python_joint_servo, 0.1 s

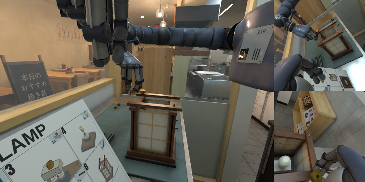R joints 92 11 -95 63 132 -83 -84, 519 29 266, -2 -1 -100, -68 74 0, 17, tips 16 29 124, 24 62 126, 6 61 125, -10 43 56, -22 41 51. L joints 87 60 -63 72 118 -102 -69, 521 370 383, 0 0 -100, 0 100 0, 20, tips 15 -29 124, 24 -65 125, 6 -64 125, -10 -40 66, -21 -39 60. Torso joints 765. Base. Camera 482 520 380, 4 -97 -24, -100 -5 2
right.servo_j([1.613, 0.187, -1.665, 1.096, 2.297, -1.446, -1.465])
right.gripper.move(0.017)
right.move_thumb(0.016, 0.029, 0.124)
right.move_index(0.024, 0.062, 0.126)
right.move_middle(0.006, 0.061, 0.125)
right.move_ring(-0.010, 0.043, 0.056)
right.move_little(-0.022, 0.041, 0.051)
left.servo_j([1.514, 1.055, -1.103, 1.263, 2.061, -1.783, -1.203])
left.gripper.move(0.020)
left.move_thumb(0.015, -0.029, 0.124)
left.move_index(0.024, -0.065, 0.125)
left.move_middle(0.006, -0.064, 0.125)
left.move_ring(-0.010, -0.040, 0.066)
left.move_little(-0.021, -0.039, 0.060)
torso.move(0.765)
base.move(0.000, 0.000, 0.000)

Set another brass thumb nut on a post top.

right.servo_j([1.595, 0.107, -1.651, 1.027, 2.289, -1.501, -1.526])
right.gripper.move(0.002)
right.move_thumb(0.016, 0.044, 0.120)
right.move_index(0.022, 0.053, 0.123)
right.move_middle(0.006, 0.054, 0.122)
right.move_ring(-0.010, 0.042, 0.056)
right.move_little(-0.021, 0.041, 0.051)
left.servo_j([1.517, 1.052, -1.103, 1.263, 2.061, -1.783, -1.199])
left.move_thumb(0.015, -0.029, 0.125)
left.move_index(0.023, -0.064, 0.126)
left.move_ring(-0.010, -0.040, 0.065)
left.move_little(-0.021, -0.039, 0.059)
